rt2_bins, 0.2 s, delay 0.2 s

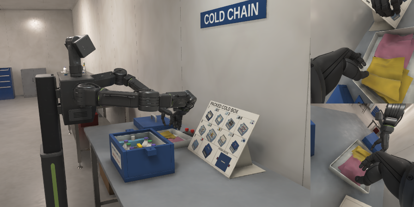R 565 -156 124, -1 1 -100, -11 99 1, 25, tips 12 21 104, 17 59 106, 3 59 105, -10 60 102, -23 61 92. L 583 36 95, 0 0 -100, -90 43 0, 16, tips 13 -25 105, 18 -54 105, 3 -54 106, -11 -54 102, -23 -56 92. Base. Camera -74 -1621 563, 33 93 -18, 94 -34 -4

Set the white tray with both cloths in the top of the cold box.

0 129 128 123 128 128 128 203 128 128 129 128 128 129 128 128 129 128 128 128 128 128 128 124 135 128 127 130 102 187 128 128 128 128 128 128 128 128 128 128 128 128 128 128 128 128 128 128
